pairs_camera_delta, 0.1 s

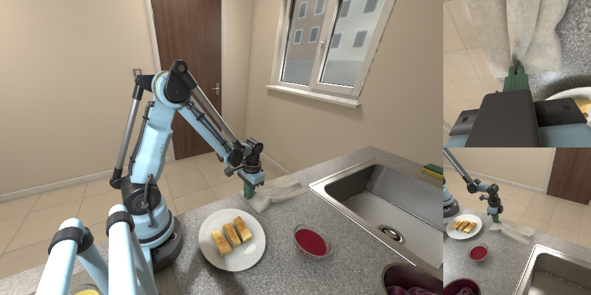R 105 185 658, 0 88 47, 50 41 -76, 3. Camera 1404, 0 -88 -47

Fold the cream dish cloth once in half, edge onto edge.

position x=+0 y=+1 z=+0 rotation rx=+0.1 ry=-0.1 rz=-0.1 grip=+37
